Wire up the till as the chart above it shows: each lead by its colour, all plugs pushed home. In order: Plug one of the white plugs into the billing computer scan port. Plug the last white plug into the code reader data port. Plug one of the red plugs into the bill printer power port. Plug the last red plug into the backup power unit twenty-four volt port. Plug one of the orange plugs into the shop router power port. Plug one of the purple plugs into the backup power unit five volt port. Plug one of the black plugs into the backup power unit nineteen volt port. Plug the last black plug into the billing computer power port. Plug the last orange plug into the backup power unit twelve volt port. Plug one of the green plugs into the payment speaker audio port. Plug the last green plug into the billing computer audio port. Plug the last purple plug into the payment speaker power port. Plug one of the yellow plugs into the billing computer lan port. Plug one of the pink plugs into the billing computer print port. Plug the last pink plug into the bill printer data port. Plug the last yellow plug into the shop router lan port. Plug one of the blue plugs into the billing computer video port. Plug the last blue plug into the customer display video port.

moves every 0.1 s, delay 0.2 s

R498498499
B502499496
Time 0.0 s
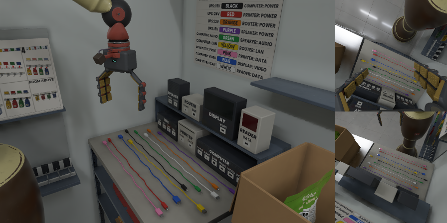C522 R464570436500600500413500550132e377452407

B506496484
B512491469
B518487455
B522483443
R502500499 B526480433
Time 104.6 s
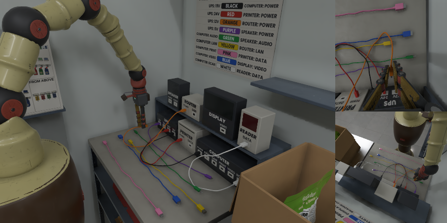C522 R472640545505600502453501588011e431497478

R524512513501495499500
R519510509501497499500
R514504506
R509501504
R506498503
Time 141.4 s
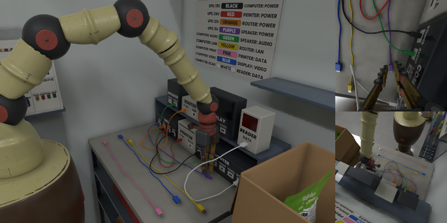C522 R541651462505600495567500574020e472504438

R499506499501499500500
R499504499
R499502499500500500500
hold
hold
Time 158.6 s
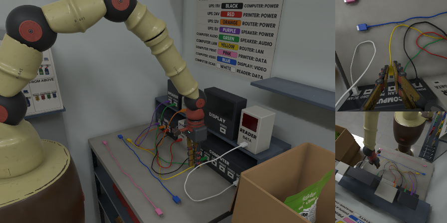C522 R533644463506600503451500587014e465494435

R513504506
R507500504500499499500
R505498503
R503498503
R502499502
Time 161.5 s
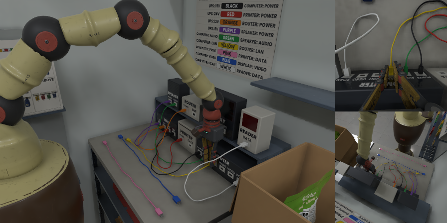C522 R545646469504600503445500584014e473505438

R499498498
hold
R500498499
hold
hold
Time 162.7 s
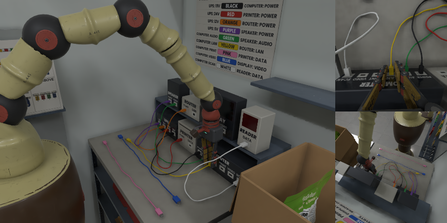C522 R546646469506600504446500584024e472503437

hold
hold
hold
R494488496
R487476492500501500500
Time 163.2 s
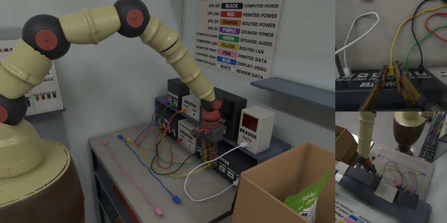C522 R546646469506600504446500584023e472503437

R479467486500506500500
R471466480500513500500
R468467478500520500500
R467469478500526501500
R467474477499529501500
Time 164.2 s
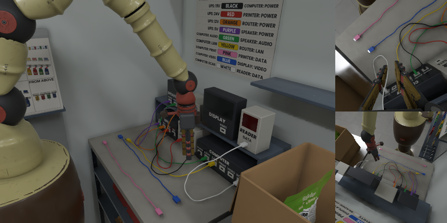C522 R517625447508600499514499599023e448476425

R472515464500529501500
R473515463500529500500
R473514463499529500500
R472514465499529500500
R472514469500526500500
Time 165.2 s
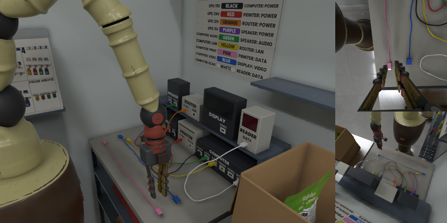C522 R492642416503600494585500553023e446478413

R500501498
hold
hold
R499506500
R500515499500500499500
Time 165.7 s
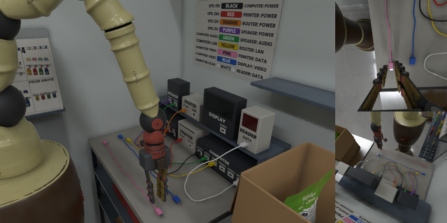C522 R492644415503600494585501553023e448479412

R500519499
R499518499
R499514499
R498511499
R499507500
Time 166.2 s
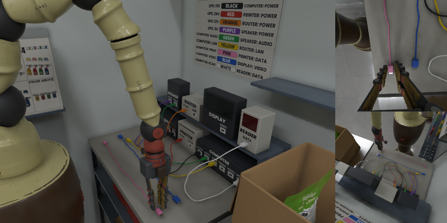C522 R492653415504600494585500553023e453486413

R499504500
hold
hold
hold
R498500500500500500485
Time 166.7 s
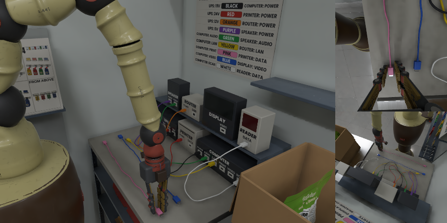C522 R492655415504600494585500553023e454488413

hold
hold
hold
hold
hold
hold
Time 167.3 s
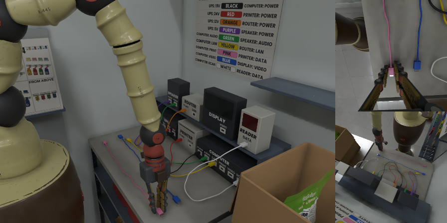C522 R492655415504600494585499553016e454488413

hold
hold
hold
R498491501500498501500
R498481506500496501500
R501475518500488500500
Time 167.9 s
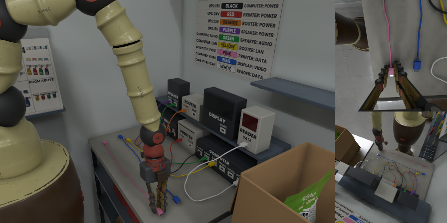C522 R492654415504600494584500554016e454487413

R503476530500481500500
R508479538500476500500
R513482541500473500500
R518486541501472500500
R523489539501472500500
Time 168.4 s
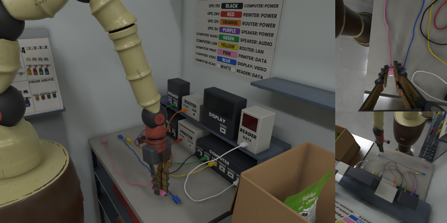C522 R495644428506600495565500576016e449480419

R527492536501472500500
R531494534501472500500
R534495530501472500500
R537497526501472500500
R541499519501472499500
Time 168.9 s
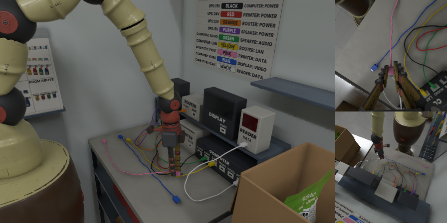C522 R511640449507600499514500599016e453482429

R544501512501472499500
R544503505501473499500
R541505501500475499500
R536506498500478499500
R531507497500481499500
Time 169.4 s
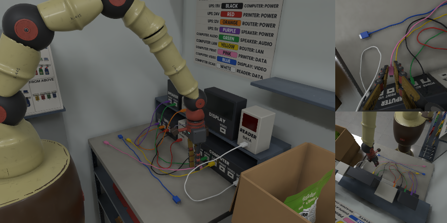C522 R533641456506600503465500594016e465492431

R524509497501487499500
R518509498501492499500
R512505501
R507501503
R504498503
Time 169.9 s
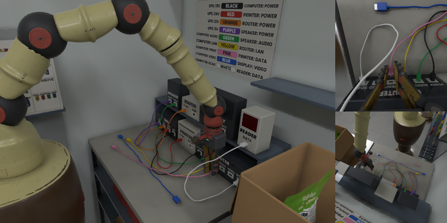C522 R546646455506600505445499584016e473501430

R503498503
R502498502
R501499501
hold
R499498500
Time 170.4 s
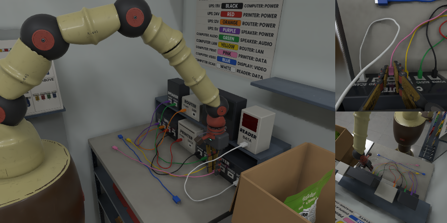C522 R548646456506600505446499584016e474502430

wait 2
R500497501499499500500
R502497501
R503498502
R502499502500500499500
R502498503
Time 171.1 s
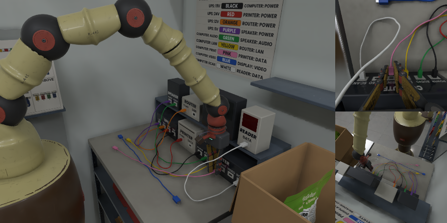C522 R549646457506600504445500583016e474503431

R503497503
R506498504
R508498505
R510497507
R512498508
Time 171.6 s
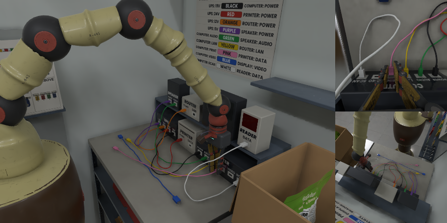C522 R551646458506600503445500583016e475504432

R510498507
R507497505
R503497502
R498498499
hold
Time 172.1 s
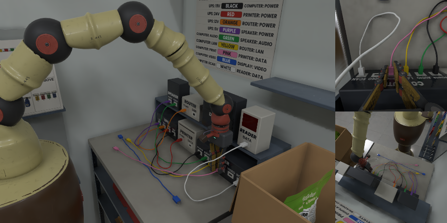C522 R552646459504600503445500583016e476506433

hold
R499497500
hold
hold
R499497500500500500510
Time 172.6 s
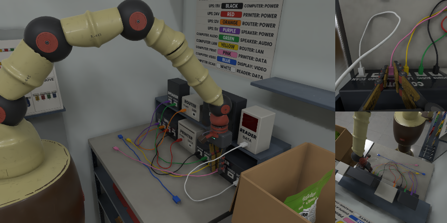C522 R552646459506600503445501583016e475504432

R499497500500500500509
hold
R499497500501500499500
hold
hold
hold
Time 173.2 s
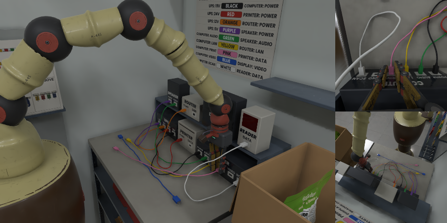C522 R552646459506600504445500583025e475504432

hold
R495487498
R492474495500498500500
R492456495500493500500
R493447497500488500500
R491445501500484500500
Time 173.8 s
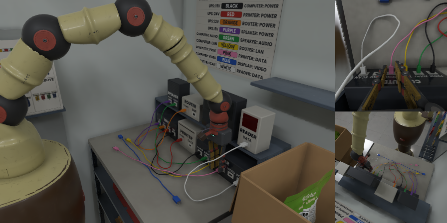C522 R550639457507600504443500582025e471497430

R483454504499481501497
R467475510499478501500
R451495517500476501500
R441507523500476501500
R441508527500476500500
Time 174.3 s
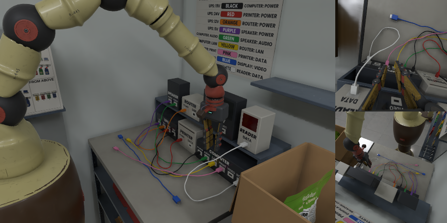C522 R539619460505600506419501559025e458482429

R442510529500475500500
R443511531500475501500
R444510532500476501500
R444510532500476501500
R444510532501476501500
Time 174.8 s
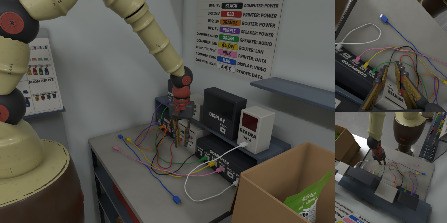C522 R509625475502600507402501518022e445477437

R444510532501476501500
R444510532501476501500
R444510531500476501500
R445510531500476501500
R444510530501476501500
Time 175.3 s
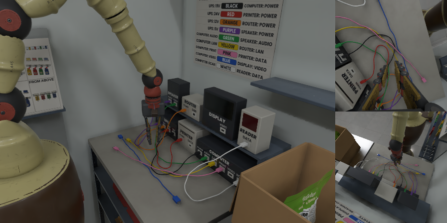C522 R479631493499600507404501474022e434477448

R444510528501476501500
R445510526501477501500
R451509521501481502500
R458510515501485502500
R471511510501491501500
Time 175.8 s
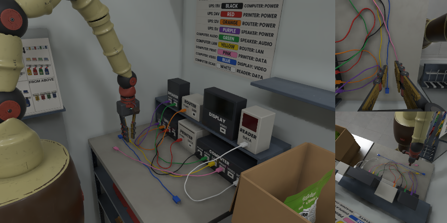C522 R453636507497600505421501439022e424479457

R482512507501496501500
R491510504
R496506502
hold
R499499498500500500500
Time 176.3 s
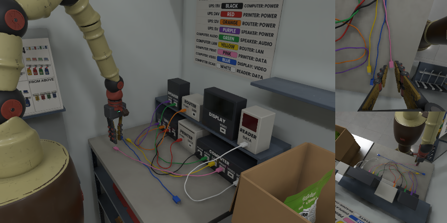C522 R439643513495600505431500427022e419483464

hold
hold
hold
hold
R501499499
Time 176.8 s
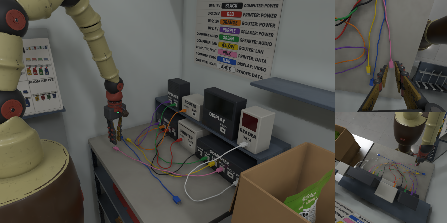C522 R438644513495600505431500427022e419483464

hold
R500498498
hold
hold
hold
R500507498500499500500
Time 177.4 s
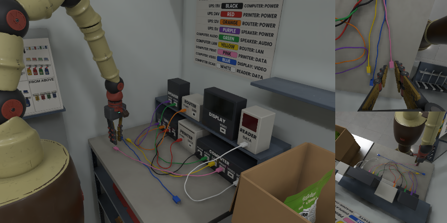C522 R439644513495600505431500427022e419483464

R500514497
R500518497500499500500
R501517498
R500515498
R500511497
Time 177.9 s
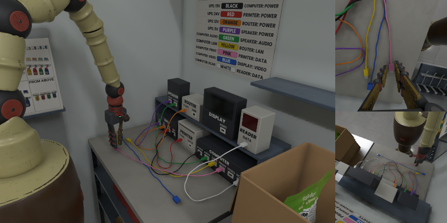C522 R439650513495600504432499426022e420487467

R499507498
R500503499
R500500500
hold
hold
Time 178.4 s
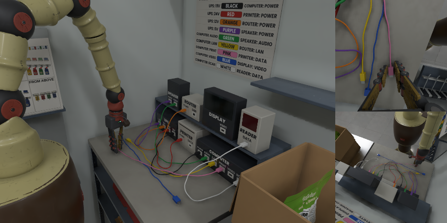C522 R439655512495600504432500426022e422491470

R500500499501499500486
hold
hold
hold
hold
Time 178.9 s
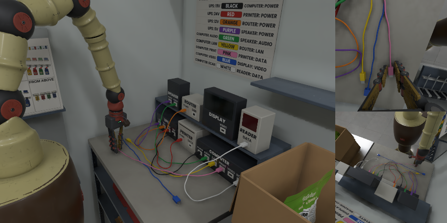C522 R439655512495600504433499426020e422491470

hold
hold
hold
hold
hold
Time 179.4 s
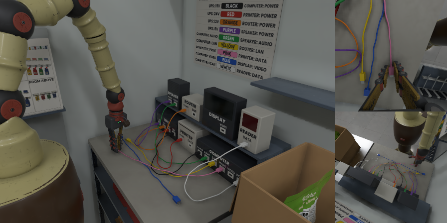C522 R439655512494600504433500426016e422491470

R503489499500502500500
R507477498500505500500
R519467493500513500500
R530463487500520500500
R541463485500526500500
R546466485499528500500
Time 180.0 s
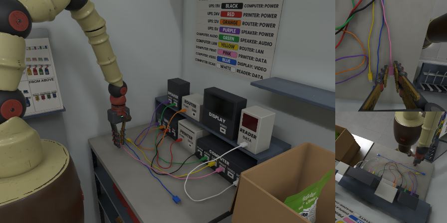C522 R447644510495600506421500439016e423483462

R549469486499529500500
R551469489499529499500
R551470489499530499500
R551471489499530500500
R552471490500529500500
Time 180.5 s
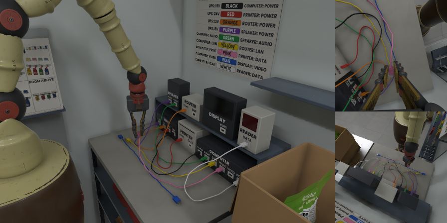C522 R472627504498600507401499487016e430476450

R552473491500529499500
R551480492500529499500
R548491494499529500500
R541513496499529500500
R533533498500528499500
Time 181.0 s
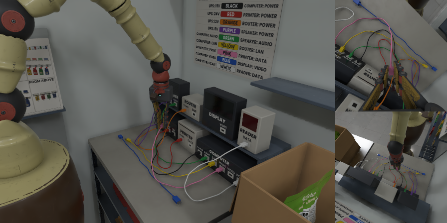C522 R499616500501600507408499539016e439476446

R525543500500526498500
R520541500501524499500
R516536500501520499500
R513531500501516499500
R509526501500512499500
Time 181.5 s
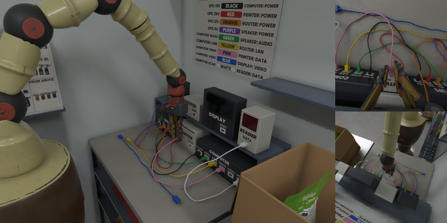C522 R513636500504600505435499576016e452491452

R506522501500508499500
R505514501501504499500
R504505501
R505499502
R505498502
